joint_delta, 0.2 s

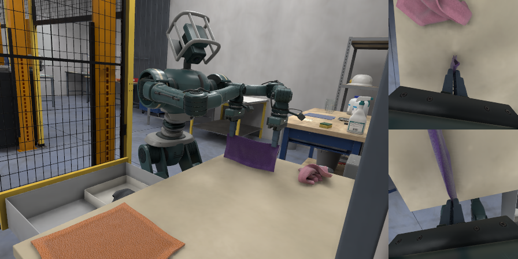R joints 86 2 -81 106 -92 99 -88, 311 75 289, 0 0 -100, 21 -98 0, 4. L joints 96 29 -94 86 -85 90 -111, 509 121 288, 0 1 -100, 21 -98 -1, 4. Torso joints 377. Base. Camera 1024 -820 568, -72 65 -24, 66 75 8

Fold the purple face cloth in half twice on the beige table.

R499503499503499499501496 L499497500498499499500496 B500500500
